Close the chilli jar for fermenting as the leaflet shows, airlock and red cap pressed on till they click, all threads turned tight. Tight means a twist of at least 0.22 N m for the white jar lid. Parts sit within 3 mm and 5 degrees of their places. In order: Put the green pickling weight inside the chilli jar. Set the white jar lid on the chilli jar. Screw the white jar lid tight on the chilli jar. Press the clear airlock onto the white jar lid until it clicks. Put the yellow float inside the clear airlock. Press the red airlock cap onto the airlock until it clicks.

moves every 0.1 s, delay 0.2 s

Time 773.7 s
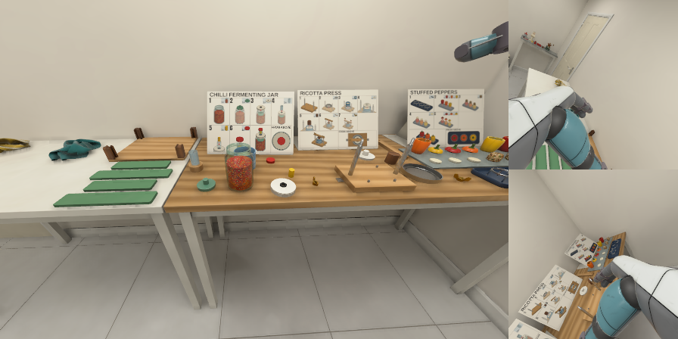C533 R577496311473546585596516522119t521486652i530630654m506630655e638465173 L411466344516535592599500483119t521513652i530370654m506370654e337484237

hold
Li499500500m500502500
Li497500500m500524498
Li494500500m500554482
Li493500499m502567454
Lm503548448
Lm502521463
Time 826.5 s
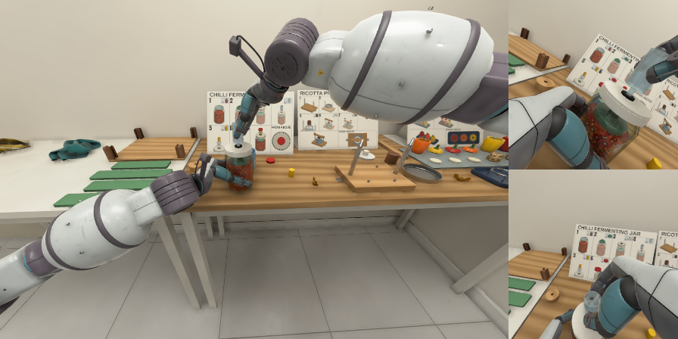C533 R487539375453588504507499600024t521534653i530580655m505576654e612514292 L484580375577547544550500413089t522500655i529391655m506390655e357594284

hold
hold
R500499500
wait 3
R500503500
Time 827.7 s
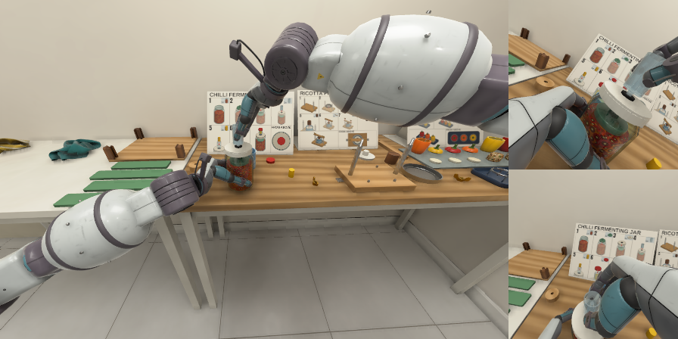C533 R487541375453588504507499600024t521534653i530580655m505577654e612514292 L484580375577547544550500413089t522500655i529391655m506390655e357594284

R500508500
R500510500t503534488i499473489m501489495
R500510500
hold
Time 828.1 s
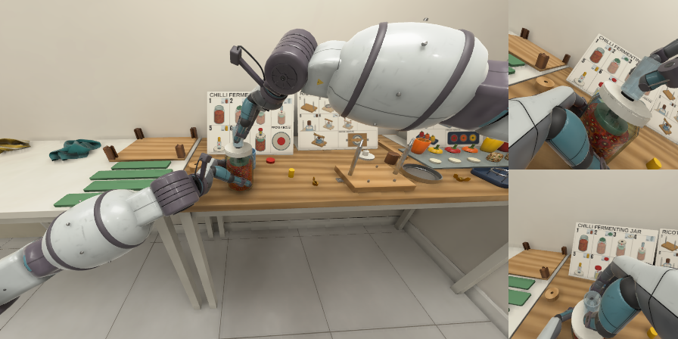C532 R487542375453588505507498600024t522534653i530580655m505576654e612515292 L484581376577547544550500413089t521500655i529391655m506390655e357594284

hold
R499505500
R499501500
R499498500
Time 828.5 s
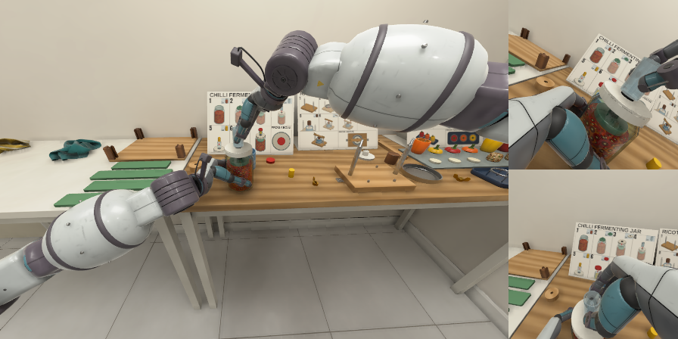C532 R487543375453588505507498600024t522534653i530580655m505577654e613515292 L484581376577547544550500413089t521500655i529391655m506390655e357595284

R500496499
R500495499
hold
hold
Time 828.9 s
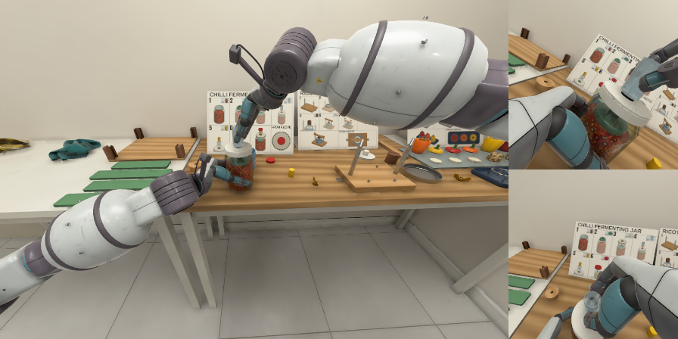C533 R487542375454588504507499600024t521534653i530579655m505577654e612515292 L484580375577547544550500413089t521500655i529391655m506390655e357594284

R500497500t503526492i499479493m501491496
R500498500t501509498i499493498m501497499
Rt501500500i500501500m500501500
R501497499t500499500
R500492499m500501500
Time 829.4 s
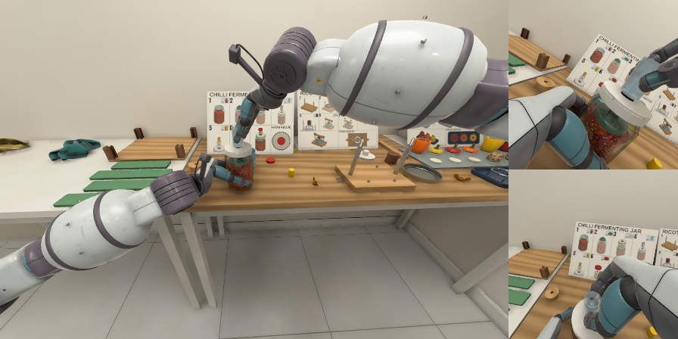C533 R487542375454588504507499600025t520533653i530580655m506577654e612515292 L484580375576547544550500413089t522500655i529391655m506390655e357594284

R500486500t500499500i500500499
R500478500t500497500i500502500m500503500
R500473499t501494500i500506500m500509500
R500475500t501492500i500510500m500513500
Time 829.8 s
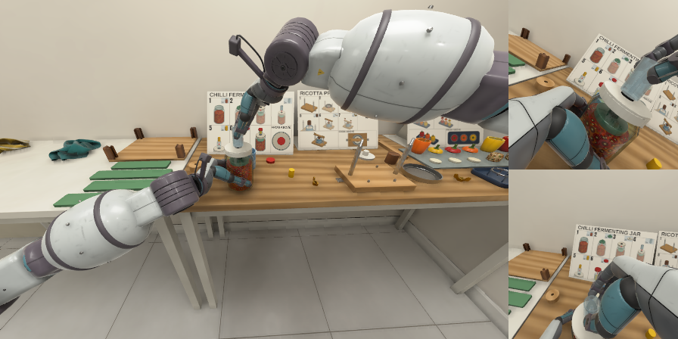C533 R487538375453588504507499600029t520531653i530582655m505579654e612513292 L484580375576547544550500413089t522500655i529391655m506390655e357594284

R500482500t501492500i500510500m500512500e496488499
R500491500t500494500i500508500m500508500e499491498
Rt500497500e500497499
hold
